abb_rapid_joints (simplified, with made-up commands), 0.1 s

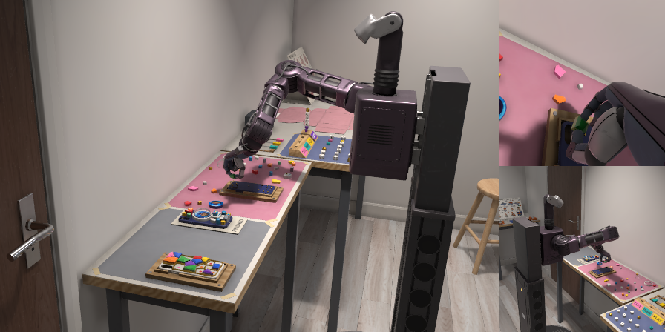R joints 103 20 -122 112 60 -81 129, 492 -56 880, 0 0 -100, 87 -49 0, 7, tips 15 24 90, 15 52 92, 6 36 60, -9 34 53, -18 33 49. Torso joints 623. Base. Camera 26 1469 1500, 25 -91 -34, -96 -27 3
MoveAbsJ [103.4,19.7,-122.2,111.8,59.5,-80.9,128.7], v10, fine, tool0;
g_MoveTo 7.5;
Set_thumb [14.5,24.0,90.1];
Set_index [14.8,51.9,91.8];
Set_middle [5.7,36.3,60.1];
Set_ring [-8.6,34.0,53.3];
Set_little [-18.2,32.8,48.7];
Set_torso [622.8];
Set_base [0.0,0.0,0.0];

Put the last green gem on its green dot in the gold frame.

MoveAbsJ [103.3,19.2,-122.1,111.5,59.7,-81.1,128.6], v20, fine, tool0;
g_MoveTo 6.6;
Set_thumb [14.2,23.9,89.8];
Set_index [14.6,51.4,91.2];
Set_middle [5.6,36.3,60.0];
Set_ring [-8.6,34.1,53.2];
Set_little [-18.1,32.8,49.0];
Set_base [-0.1,6.0,0.8];
